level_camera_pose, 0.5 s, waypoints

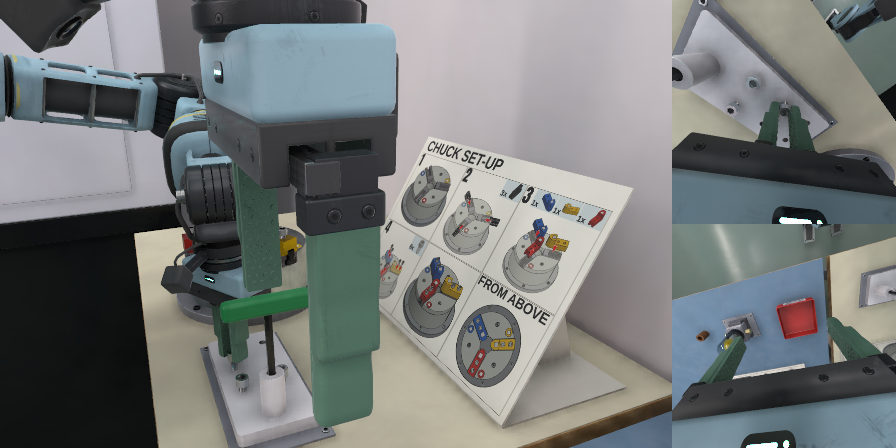R -22 113 217, 0 100 0, -36 0 93, 110. L -142 363 604, 1 100 0, -79 1 62, 14. Base. Camera 413, -1 31 95, 100 2 0
R494528304500600500464500593110 L465591401501600500421501562014 B500500500

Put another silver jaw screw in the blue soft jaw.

R495528304 L464564411501600500421501562000
